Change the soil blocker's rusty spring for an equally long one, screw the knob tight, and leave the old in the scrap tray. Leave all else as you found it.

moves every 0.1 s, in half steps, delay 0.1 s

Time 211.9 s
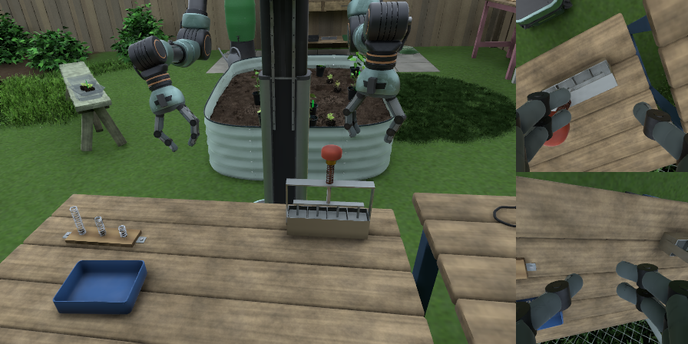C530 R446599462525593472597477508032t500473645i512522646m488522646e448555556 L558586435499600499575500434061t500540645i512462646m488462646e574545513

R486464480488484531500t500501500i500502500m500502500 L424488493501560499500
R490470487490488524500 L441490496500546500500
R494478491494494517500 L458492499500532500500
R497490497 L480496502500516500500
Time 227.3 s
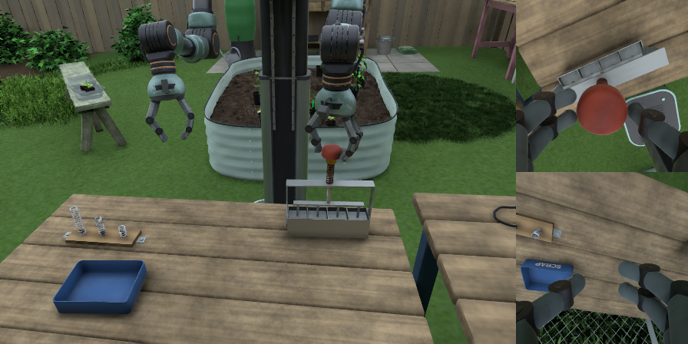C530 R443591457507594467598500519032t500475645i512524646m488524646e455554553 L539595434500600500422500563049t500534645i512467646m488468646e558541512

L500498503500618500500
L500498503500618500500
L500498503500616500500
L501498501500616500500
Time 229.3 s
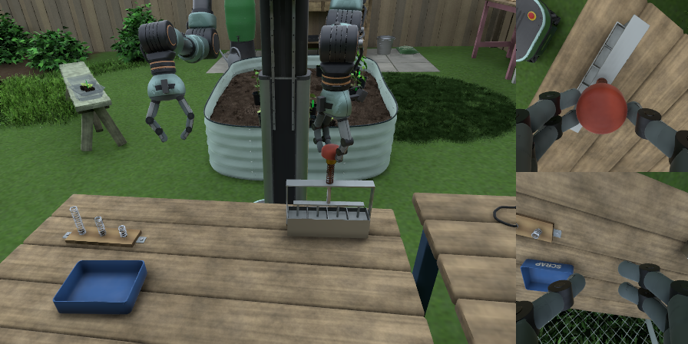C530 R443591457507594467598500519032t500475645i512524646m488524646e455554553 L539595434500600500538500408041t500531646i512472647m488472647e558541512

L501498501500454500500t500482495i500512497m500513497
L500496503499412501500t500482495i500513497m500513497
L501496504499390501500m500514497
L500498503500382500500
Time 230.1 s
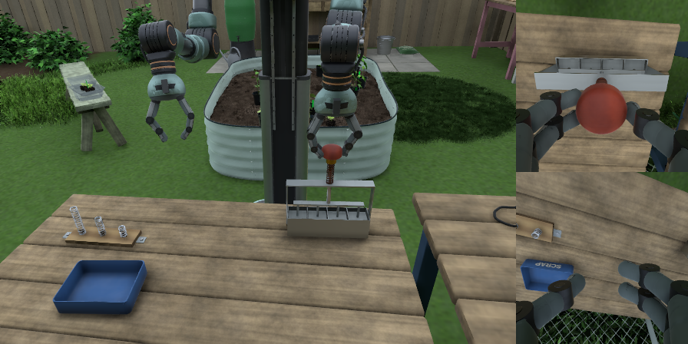C530 R443591457507594467598500519032t500475645i512524646m488524646e455554553 L539595434500600500600500496038t500528645i512473646m488474646e558541512

L500498503500382500500
L500498503500384500500
L499498501500386500500
L499498501500382500500
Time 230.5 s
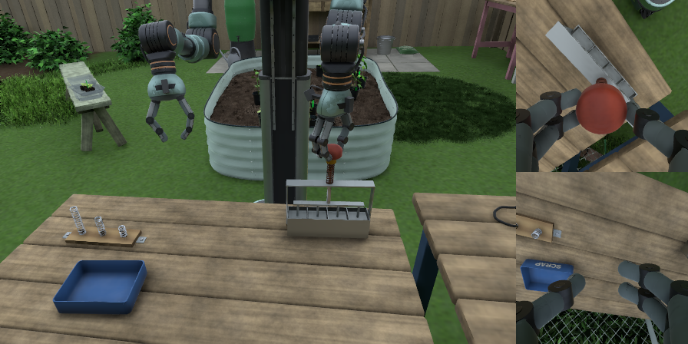C530 R443591457507594467598500519032t500475645i512524646m488524646e455554553 L539595434500600500570500571038t500528645i512473646m488474646e558541512

L499498501500384500500
L500498503500384500500
L500498503500386500500
L500498503500384500500
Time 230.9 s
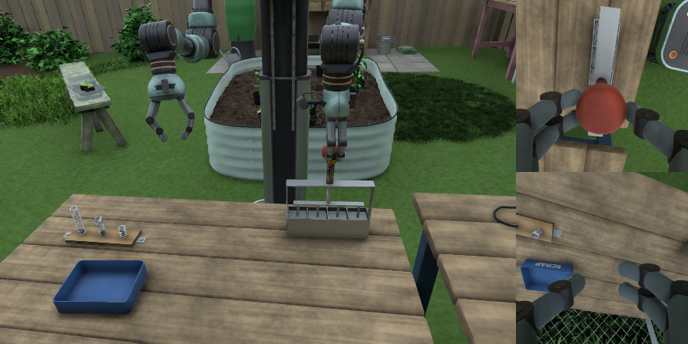C530 R443591457507594467598500519032t500475645i512524646m488524646e455554553 L539595434500600500495500600038t500528645i512473646m488474647e558541512

L499498501500384500500
L500498503500384500500
L500498503500384500500
L500498503499386499500
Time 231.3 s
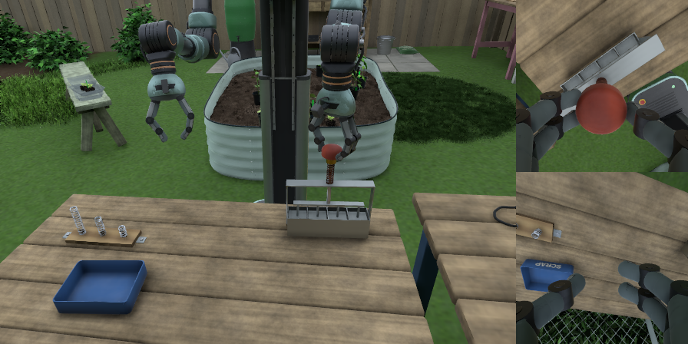C530 R443591457507594467598500519032t500475645i512524646m488524646e455554553 L539595434500600501422500563038t500528645i512473646m488474647e558541512

L501498501499384499500
L501498501500382500500
L501498501499384501500
L501498501500384500500t500486496i500509498m500510497
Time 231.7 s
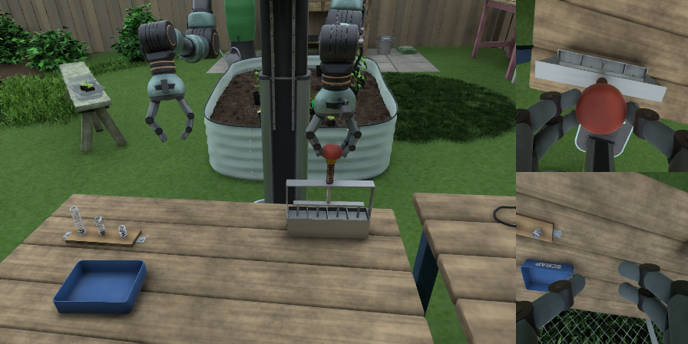C530 R443591457507594467598500519032t500475645i512524646m488524646e455554553 L539595434500600500401500485038t500528645i512473646m488474647e558541512

L501498501500384500500t500495499i500503499m500503499
L501498501500390500500t500501500i500499500m500499500
L501498501500430500500t500502500i500498500m500498500
L503498503500472500500t500503500i500497500m500497500
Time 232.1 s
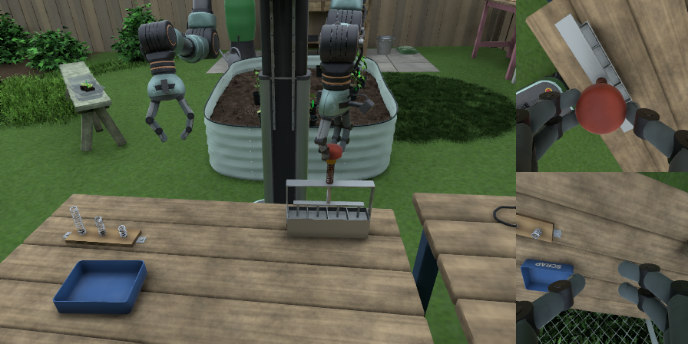C530 R443591457507594467598500519032t500475645i512524646m488524646e455554553 L539595434500600500443500418040t500529645i512472646m488472647e558541512

Lt500504500i500496500m500496500
hold
L500498503500508500500m500497500
L500498503500548500500
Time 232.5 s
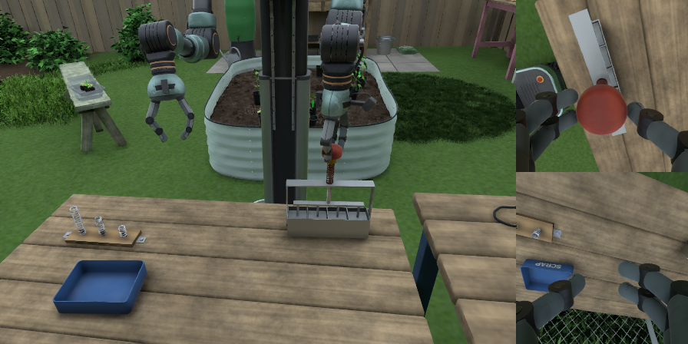C530 R443591457507594467598500519032t500475645i512524646m488524646e455554553 L539595434500600500454500411047t500533645i512469646m488469647e558541512

L500498503500590500500
L500498503500612500500
L500496503500614500500
L500496503499614501500
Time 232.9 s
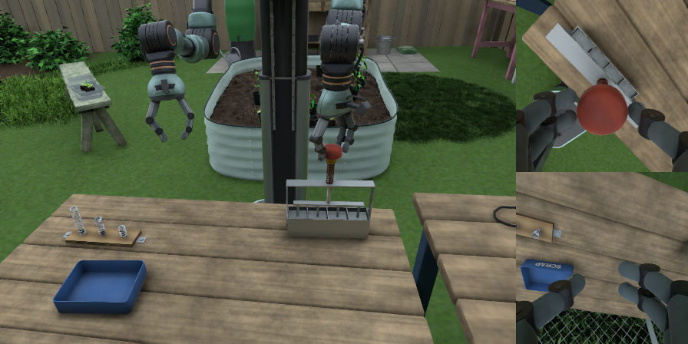C530 R443591457507594467598500519032t500475645i512524646m488524646e455554553 L539595434500600500415500447049t500534645i512468646m488467647e558541512

L501498501499618501500
L501500501500618500500
L501498501500618500500
L500496503500616500500
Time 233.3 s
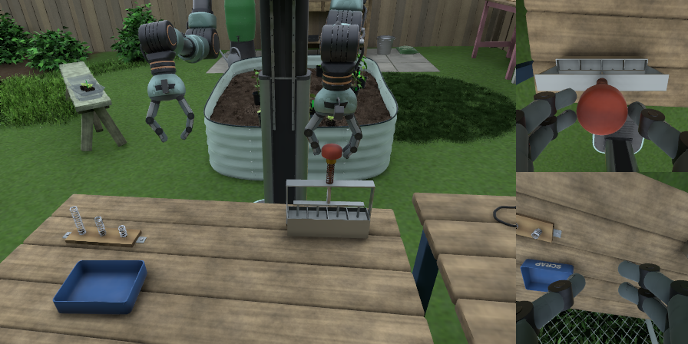C530 R443591457507594467598500519032t500475645i512524646m488524646e455554553 L539595434500600500404500527049t500534645i512468646m488467647e558541512

L500498503500616500500
L500498503500614500500
L500498503500614500500
L500496503500616500500
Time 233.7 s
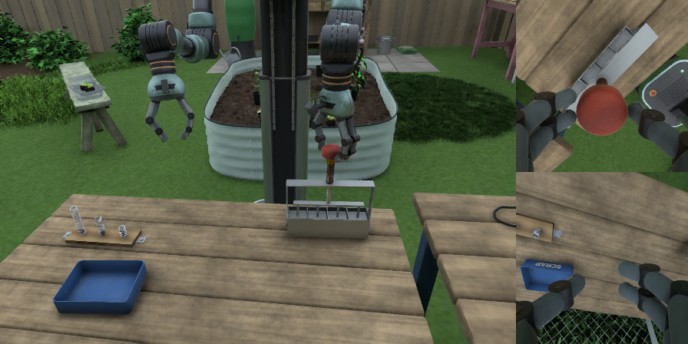C530 R443591457507594467598500519032t500475645i512524646m488524646e455554553 L539595434500600500454500589049t500534645i512468646m488467647e558541512

L500498503500618500500
L501498501500618500500
L501498501500614500500
L501498501500614500500
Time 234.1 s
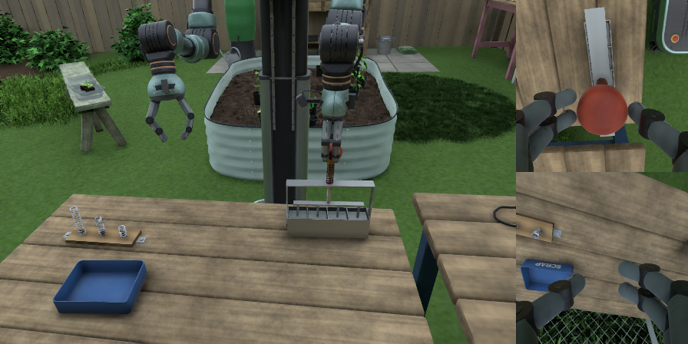C530 R443591457507594467598500519032t500475645i512524646m488524646e455554553 L539595434500600500536500593049t500534645i512468646m488467647e558541512

L500498503500618500500
L500498503500618500500
L500498503500616500500
L501498501500614500500
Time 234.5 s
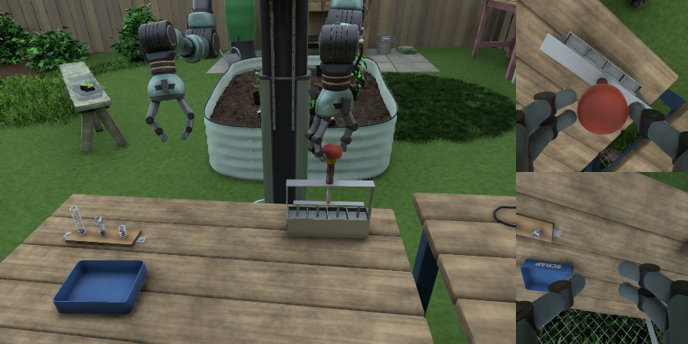C530 R443591457507594467598500519032t500475645i512524646m488524646e455554553 L539595434500600500593500536049t500534645i512468646m488467647e558541512

L501498501500618500500
L501496501500618500500
L500496503500616500500t500496500i500504500m500504500
L500498503500616500500t500495500i500505500m500505500
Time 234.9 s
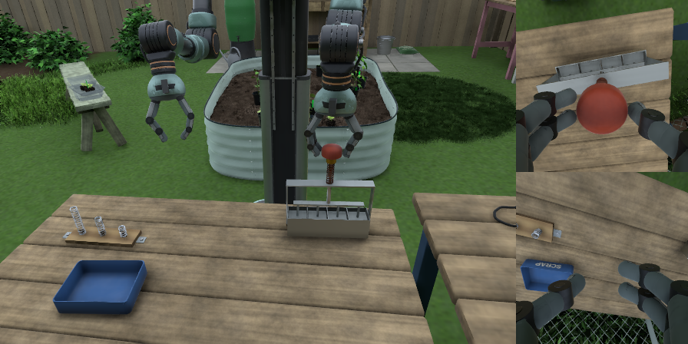C530 R443591457507594467598500519032t500475645i512524646m488524646e455554553 L539595434500600500590500456049t500534645i512468646m488467647e558541512

L501498504500610500500m500505500
L501498504500572500500t500495500i500505500m500505500
L500498503500526500500t500501500i500499500m500505500
Lt500497499i500502499m500502499
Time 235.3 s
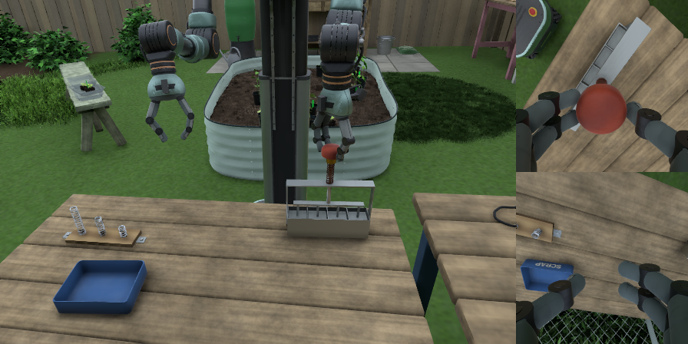C530 R443591457507594467598500519032t500475645i512524646m488524646e455554553 L539595434500600500540500408041t500530646i512472646m488472647e558541512

Lt500490497i500507498m500507498
L501498501500492500500t500482495i500512497m500511497
L501498501500454500500t500482495i500512498m500512497
L500498503500412500500t500482495i500512497m500513497
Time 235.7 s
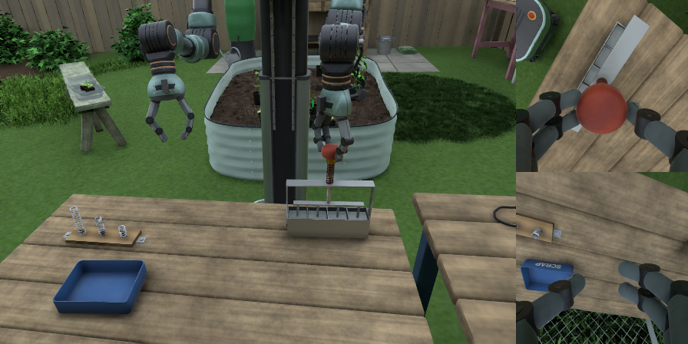C530 R443591457507594467598500519032t500475645i512524646m488524646e455554553 L539595434500600500540500408039t500529645i512473646m488473646e558541512

L500498503500390500500i500513497
L500498503500382500500
L500498503499384501500
L500498503500382500500
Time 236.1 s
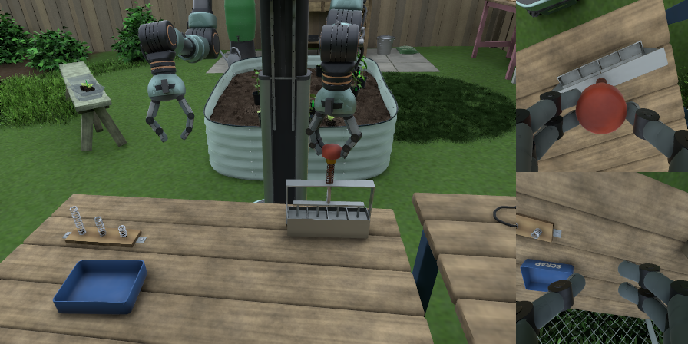C530 R443591457507594467598500519032t500475645i512524646m488524646e455554553 L539595434500600501589500455038t500528645i512473646m488473646e558541511

L500498503500382500500
L500498503500382500500
L500498503500384500500
L499498501500384500500
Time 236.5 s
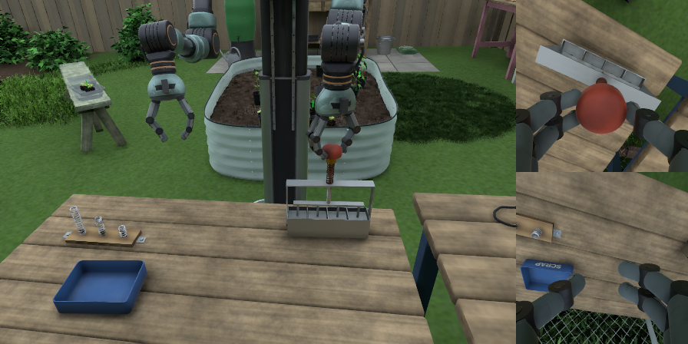C530 R443591457507594467598500519032t500475645i512524646m488524646e455554553 L539595434500600500593500537038t500528645i512473646m488474646e558541512

L499498501500384500500
L499498501500386500500
L500498503500384500500
L500498503500384500500
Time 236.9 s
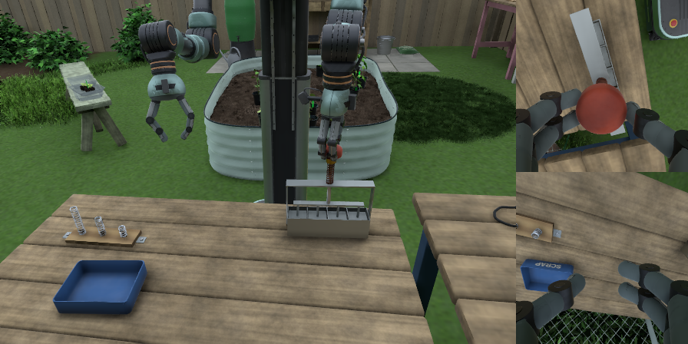C530 R443591457507594467598500519032t500475645i512524646m488524646e455554553 L539595434500600500535500594038t500528645i512473646m488473646e558541511

L500498503500382500500
L500498503500384500500
L500498503500382500500
L500498503500382500500
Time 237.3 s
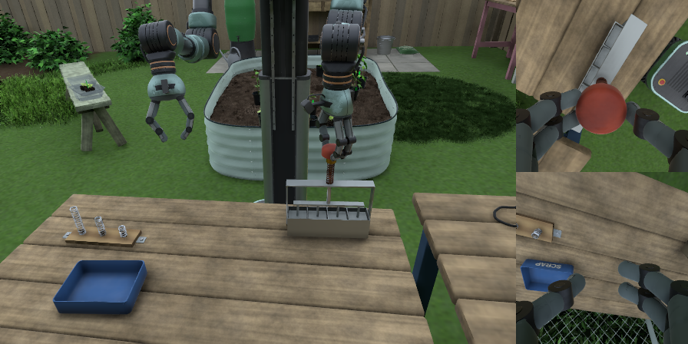C530 R443591457507594467598500519032t500475645i512524646m488524646e455554553 L539595434500600500455500590038t500528645i512473646m488473646e558541512

L500498503500384500500
L501498501500382500500
L501498501500382500500
L501498501500384500500
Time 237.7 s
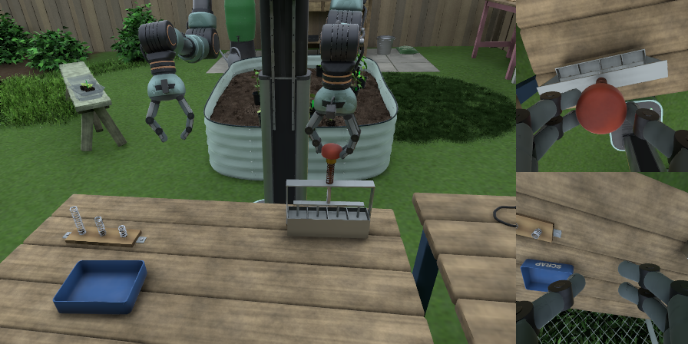C530 R443591457507594467598500519032t500475645i512524646m488524646e455554553 L539595434500600500404500526038t500528645i512473646m488473646e558542512

L501498501500384500500
L501498501500384500500t500487497i500510498m500510498
L501498501500384500500t500496499i500503499m500503499
L501498501500390500500t500501500i500499500m500499500
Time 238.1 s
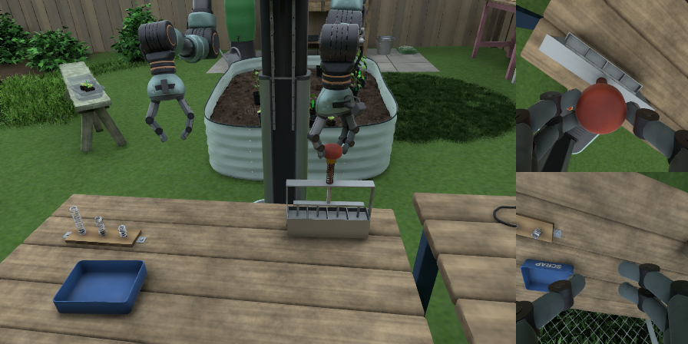C530 R443591457507594467598500519032t500475645i512524646m488524646e455554553 L539594434500600500415500447038t500528645i512473646m488473646e558542512

L501498501500430500500t500502500i500498500m500498500
Lt500503500i500497500m500497500
L501498501500496500500t500503500i500496500m500496500
Lt500503500
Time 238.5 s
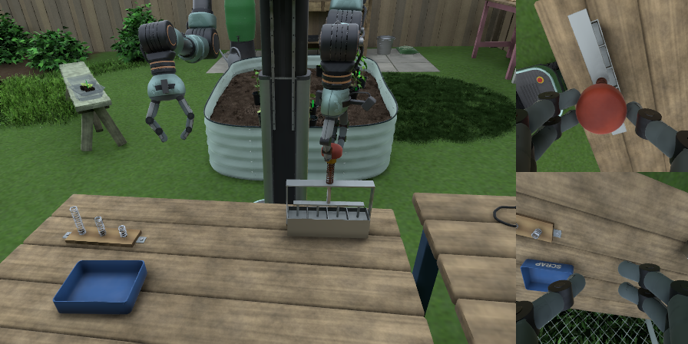C530 R443591457507594467598500519032t500475645i512524646m488524646e455554553 L539594434500600500453500412042t500531645i512471646m488471646e558541512

L500498503500508500500
L500498503500546500500m500498500
L500498503500588500500i500499500
L500498503500612500500
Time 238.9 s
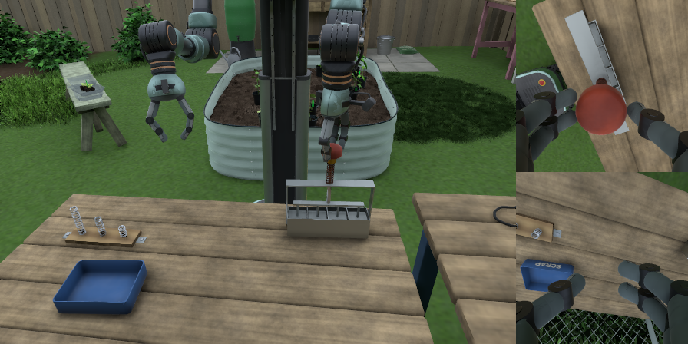C530 R443591457507594467598500519032t500475645i512524646m488524646e455554553 L539595434500600500443500418048t500533645i512468646m488468646e558541512

L500498503500616500500
L500498503500618500500
L500498503500616500500
L500498503500618500500
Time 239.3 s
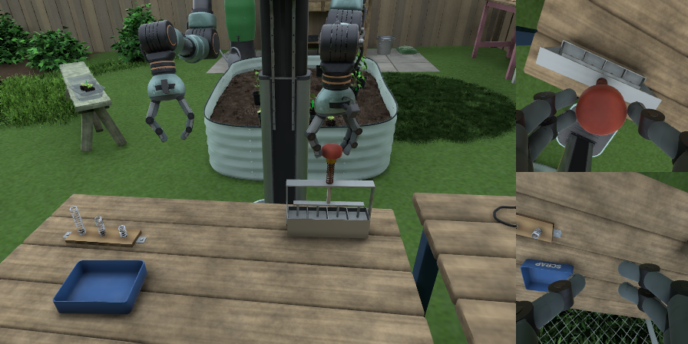C530 R443591457507594467598500519032t500475645i512524646m488524646e455554553 L539595434500600500401500484049t500534645i512468646m488467646e558541512

L503498503499616501500
L503498503499616501500
L501498501500616500500
L500498503500614500500
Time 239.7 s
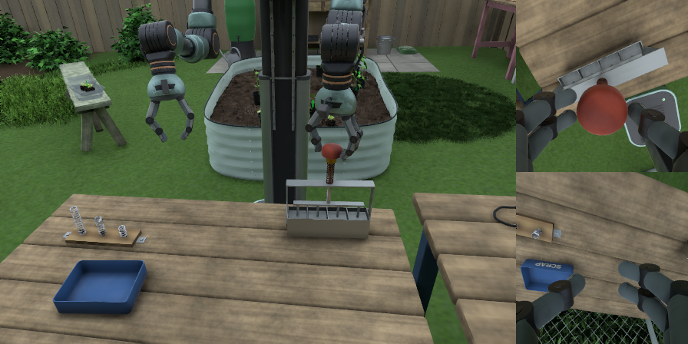C530 R443591457507594467598500519032t500475645i512524646m488524646e455554553 L539595434500600500423500564049t500534645i512468646m488467646e558542512

L500496503500616500500
L500498503500616500500
L501498501500618500500
L500498503500614500500
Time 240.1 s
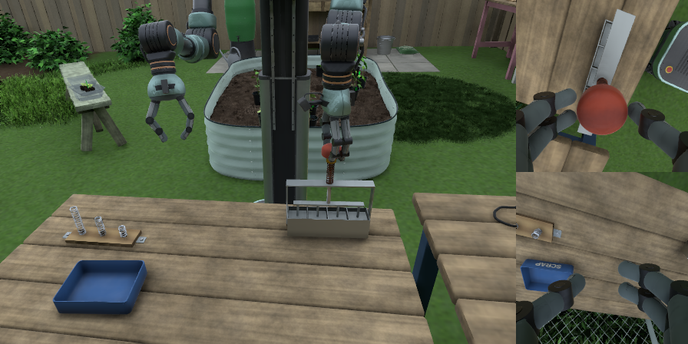C530 R443591457507594467598500519032t500475645i512524646m488524646e455554553 L539594434500600500495500600049t500534645i512468646m488467646e558541512

L501496501500616500500
L500498503500616500500
L501498501500618500500
L500498503500618500500
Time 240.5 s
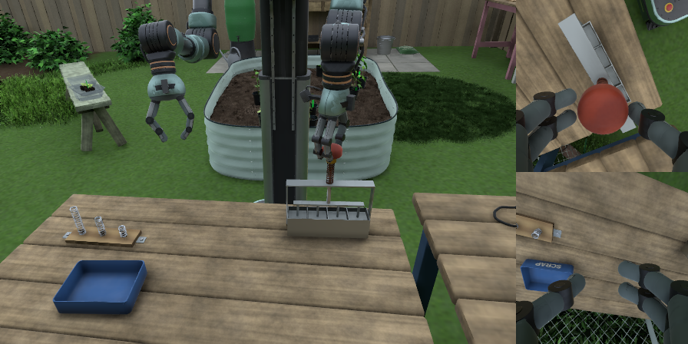C530 R443591457507594467598500519032t500475645i512524646m488524646e455554553 L539594434500600500569500572049t500534645i512468646m488467646e558541512

L500496503500616500500
L500498503500616500500
L501498501500618500500
L501498501500614500500
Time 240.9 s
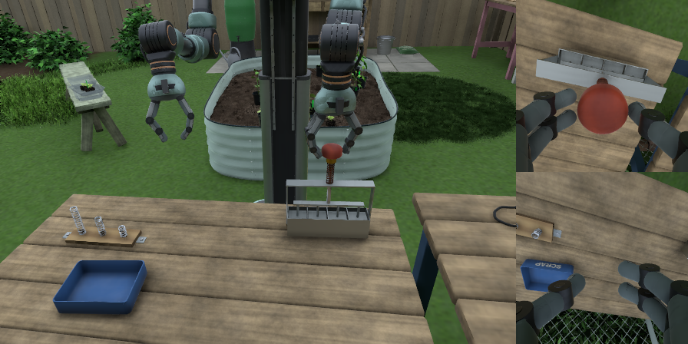C530 R443591457507594467598500519032t500475645i512524646m488524646e455554553 L539594434500600501600500496049t500534645i512468646m488467646e558541511

L501498501499616501500t500496500i500503500m500504500
L501498504499616501500t500495500i500504500m500505500
L501498504500608500500
L500498503500568500500t500495500i500504500m500505500
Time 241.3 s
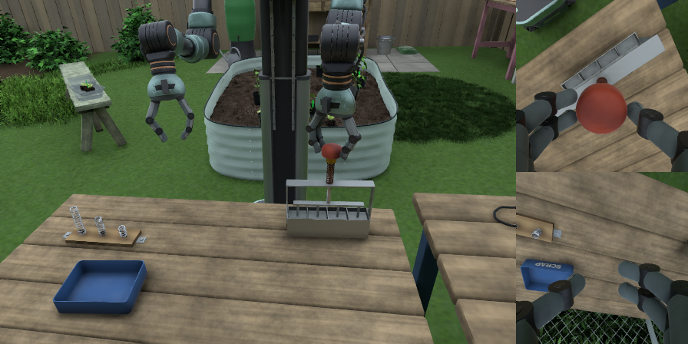C530 R443591457507594467598500519032t500475645i512524646m488524646e455554553 L539595434500600500564500423045t500531645i512469646m488469646e558541512

L500498503500530500500t500501500i500504500m500505500
L500498503t500501500i500504500m500499500
Lt500496499i500502500m500502499
L501498501500492500500t500487497i500506499m500507498
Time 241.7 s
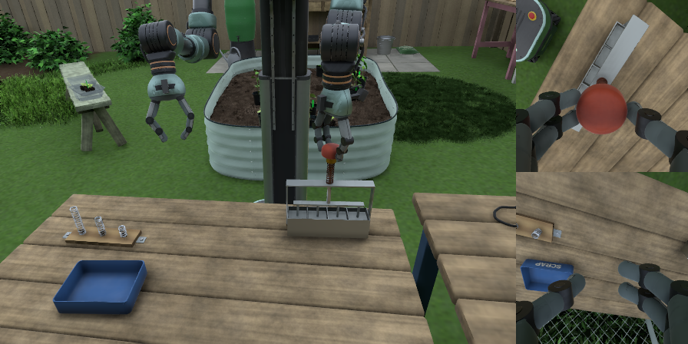C530 R443591457507594467598500519032t500475645i512524646m488524646e455554553 L539594434500600500537500407041t500531646i512472646m488472647e558541512

L501498501500452500500t500481495i500510498m500513497
L500498503500410500500t500481494i500512497m500513497
L500498503500388500500i500513497m500514497
L500498503500384500500
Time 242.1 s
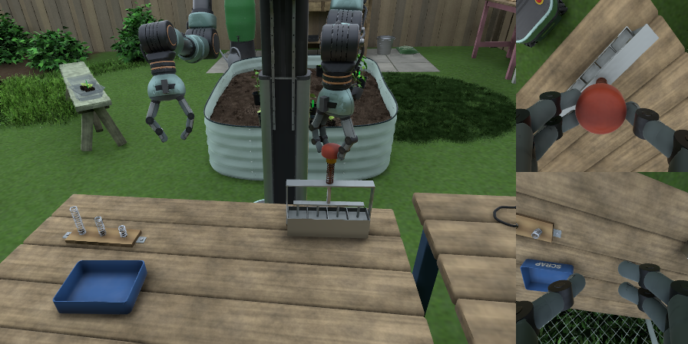C530 R443591457507594467598500519032t500475645i512524646m488524646e455554553 L539594434500600500564500424038t500528645i512473646m488473646e558541512

L500498503500384500500
L500498503500382500500
L500498503500384500500
L500498503500384500500
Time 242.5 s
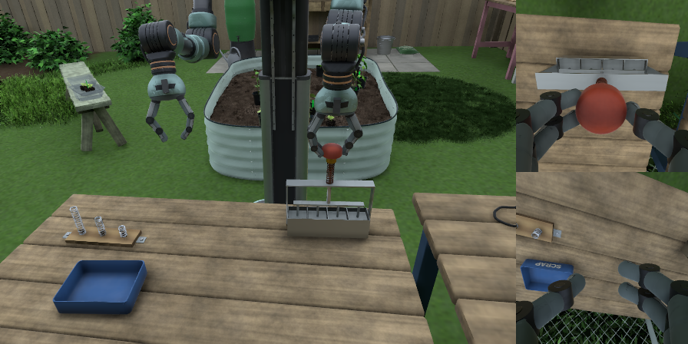C530 R443591457507594467598500519032t500475645i512524646m488524646e455554553 L539594434500600500600500496038t500528645i512473646m488473646e558541511

L500498503500384500500
L499498501500384500500
L499498501500382500500
L499498501500382500500
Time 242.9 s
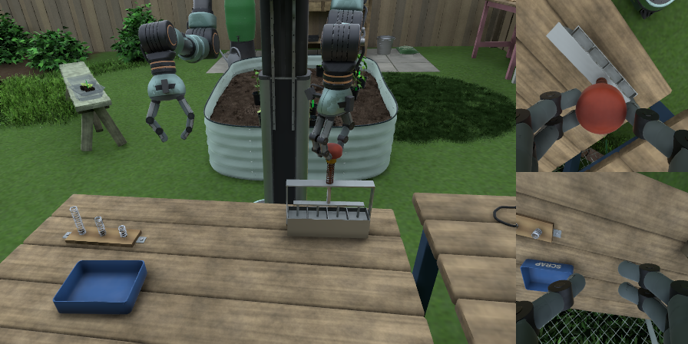C530 R443591457507594467598500519032t500475645i512524646m488524646e455554553 L539594434500600500571500571038t500528645i512473646m488473646e559541512

L500498503500384500500
L500498503500382500500
L500498503500384500500
L500498503500384500500
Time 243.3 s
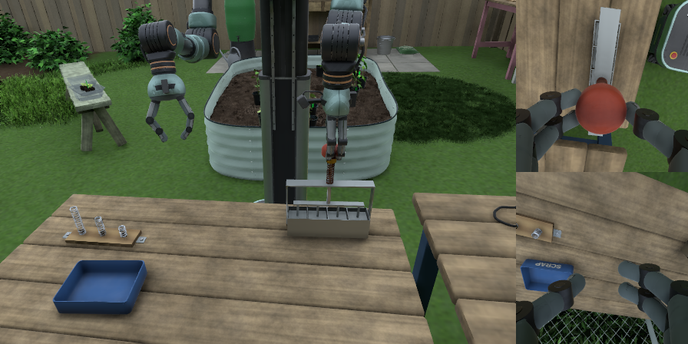C530 R443591457507594467598500519032t500475645i512524646m488524646e455554553 L539594434500600500494500600038t500528645i512473646m488473646e558541512

L500498503500384500500
L500498503500382500500
L501498501500382500500
L501498501500382500500
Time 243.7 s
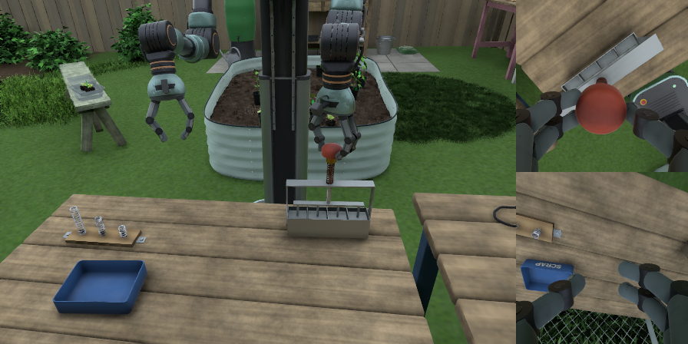C530 R443591457507594467598500519032t500475645i512524646m488524646e455554553 L539594434500600500423500564038t500528645i512473646m488473646e558542512

L501498501500384500500
L501498501500384500500
L501498501500384500500
L501498501500384500500
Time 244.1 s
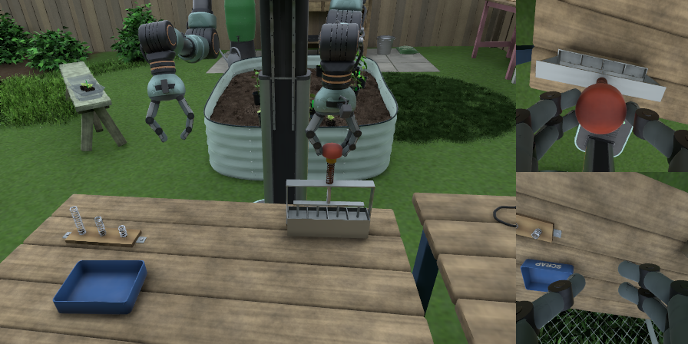C530 R443591457507594467598500519032t500475645i512524646m488524646e455554553 L539594434500600500401500485038t500528645i512473646m488473646e558541512

L501498501500382500500
L501498501500392500500
L500494503500430500500
L500490503500472500500
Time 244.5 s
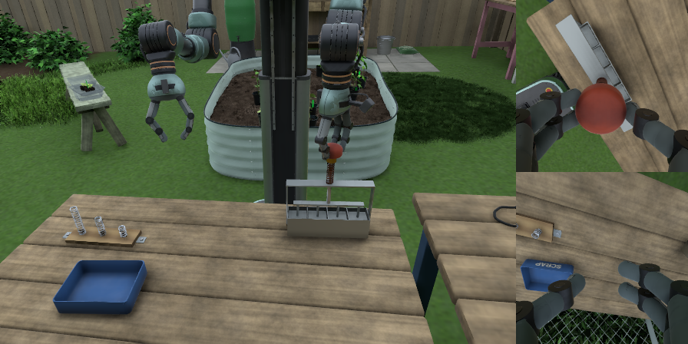C530 R443591457507594467598500519032t500475645i512524646m488524646e455554553 L539594434500600500443500418038t500528645i512473646m488473646e558541512

L500482503
L500476503
L501470501
L500472503
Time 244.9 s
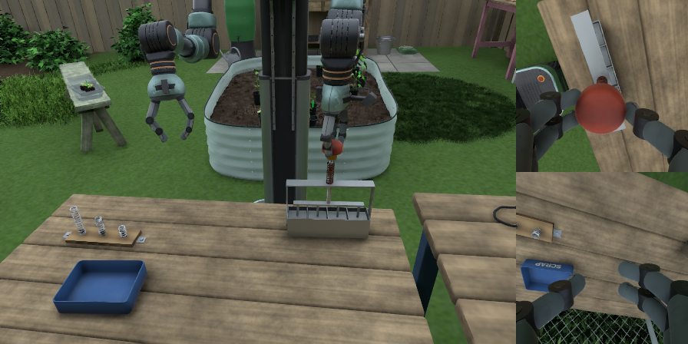C530 R443591457507594467598500519032t500475645i512524646m488524646e455554553 L539592434500600500454500411038t500528645i512473646m488473646e558541511

L500480503
hold
Lt500483495i500514496
hold
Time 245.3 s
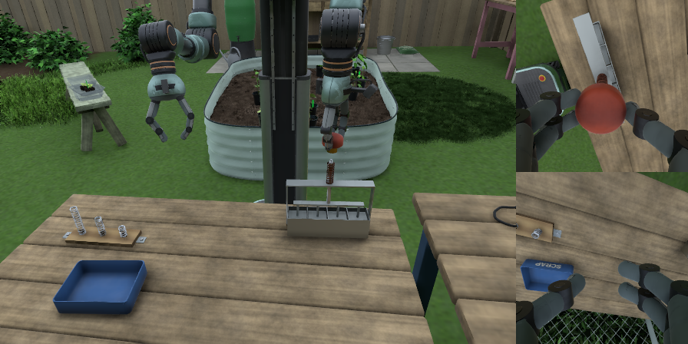C530 R443591457507594467598500519032t500475645i512524646m488524646e455554553 L539588434500600500454500411038t500528645i512473646m488473646e558541511

B500500501
B500500507
B500500518
L503498503 B500500532
B500500546
B500500557
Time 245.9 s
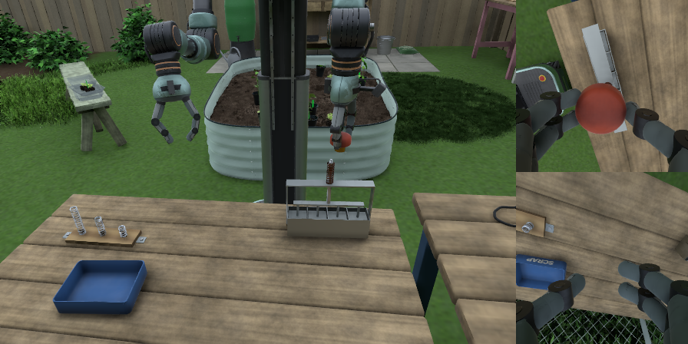C530 R449591454509594467597499524032t500475645i512524646m488524646e457554550 L546588435500600500458500409038t500528645i512473646m488473646e561541513

B500500566
B500500572
B500500576
B500500579
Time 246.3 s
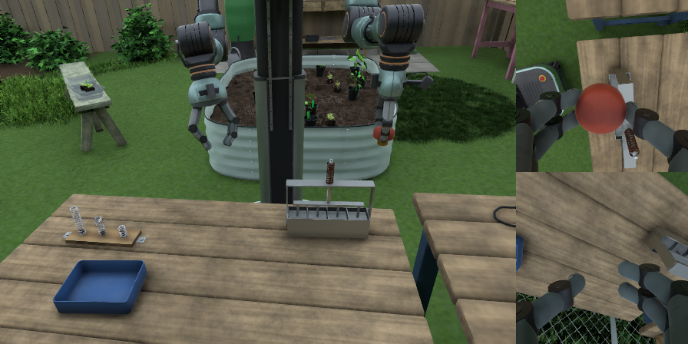C530 R476591443514594469591500541032t500475645i512524646m488524646e465554539 L574588443500600501475501403038t500528645i512473646m488473646e575541522

B500500580
B500500575
B500500568
B500500561
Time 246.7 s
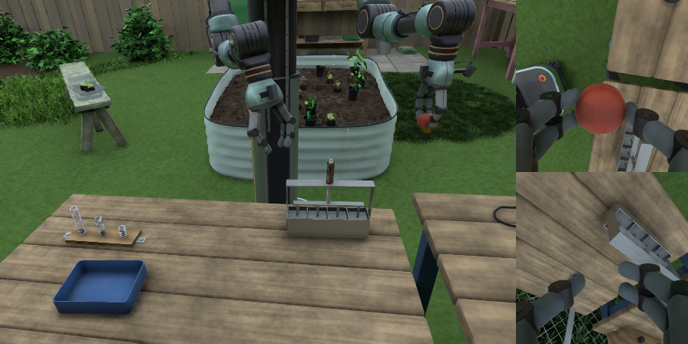C530 R510591437521594473579500561032t500475645i512524646m488524646e478554527 L606588458500600500497500400038t500528645i512473646m488473646e589541536

L499498501499500499500 B500500552
B500500538
B500500526
L496496501 B500500513
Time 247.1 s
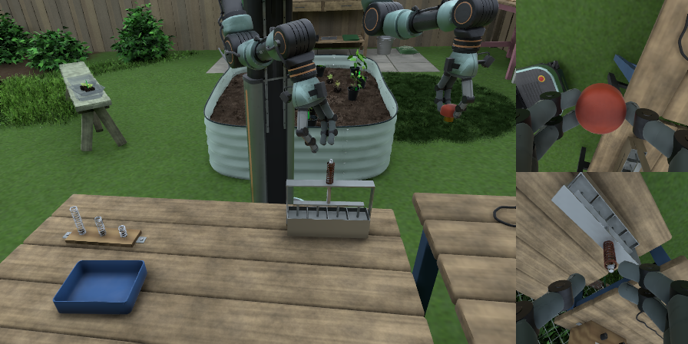C530 R534591437524594477569500572032t500475645i512524646m488524646e488554522 L625588473500600500513500401037t500528645i512473646m488473646e597541547

hold
hold
hold
hold
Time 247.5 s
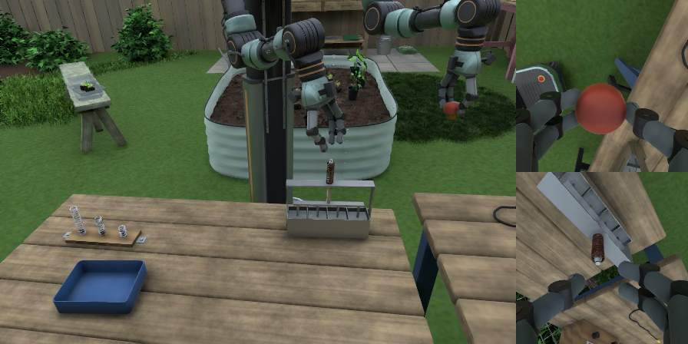C530 R537591437525594477568500574032t500475645i512524646m488524646e490554521 L628588475500600500515500401037t500528645i512473646m488473646e597541549

hold
R494520500t500502500i500498500m500498500
R492544497i500499500m500499500
R494558494
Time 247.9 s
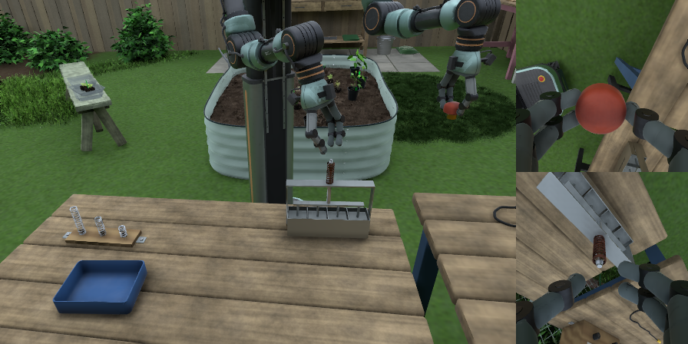C530 R537594437525594477568500574030t500476645i512523646m488523646e489554521 L628588475500600500515500401037t500528645i512473646m488473646e597541549

R500554492499500499500t500503500i500498500m500498500
R506544492
R509530494t500504500i500496500m500496500
R506514497i500496500m500496500
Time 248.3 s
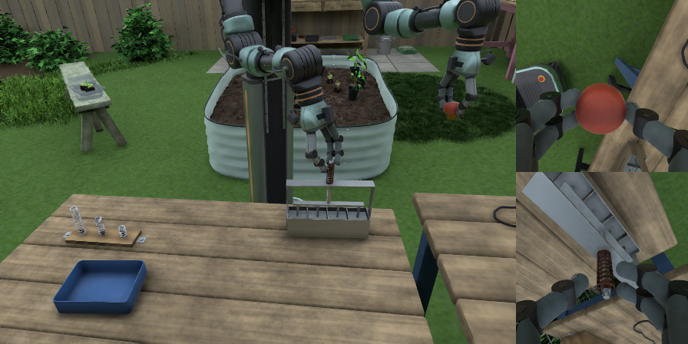C530 R537605435526594477568500574026t500479645i512521646m488521646e488554521 L628588475500600500515500401037t500528645i512473646m488473646e597541549

R501504501t500503499i500498500m500498500
Rt500501500i500498500m500498500
Rt500503500
Rt500501501i500498501m500498501
Rt500504501i500496501m500496501
Rt500504500i500496500m500496500
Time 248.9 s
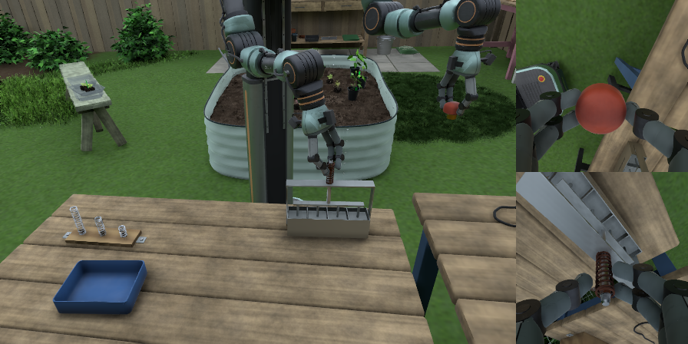C530 R538606434526594477568500574018t500483645i512518646m488518646e489554520 L628588475500600500515500401037t500528645i512473646m488473646e597541549

Rt500505500i500494500m500494500
Rt500505500i500494500m500494500
Rt500501500m500499500
Rt500504498i500497498m500497498
